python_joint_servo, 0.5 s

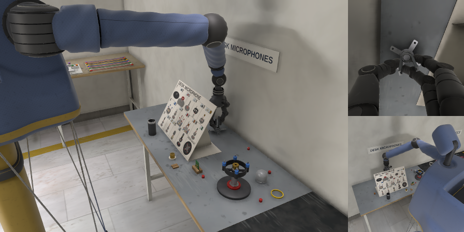R joints 87 13 -123 65 -58 11 -31, 910 -97 50, -1 0 -100, -100 6 0, 13, tips 0 -23 175, 15 27 178, -15 -3 173. Torso joints 872. Base. Camera -54 -1106 797, 49 74 -45, 82 -57 -3
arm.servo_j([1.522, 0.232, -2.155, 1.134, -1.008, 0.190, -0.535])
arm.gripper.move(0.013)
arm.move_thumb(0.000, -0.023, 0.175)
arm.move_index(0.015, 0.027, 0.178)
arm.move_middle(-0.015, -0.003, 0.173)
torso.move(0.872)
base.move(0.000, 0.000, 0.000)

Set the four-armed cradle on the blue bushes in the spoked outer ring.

arm.servo_j([1.622, 0.351, -2.193, 1.304, -0.997, 0.191, -0.740])
arm.gripper.move(0.000)
arm.move_thumb(0.000, -0.013, 0.172)
arm.move_index(0.015, 0.013, 0.174)
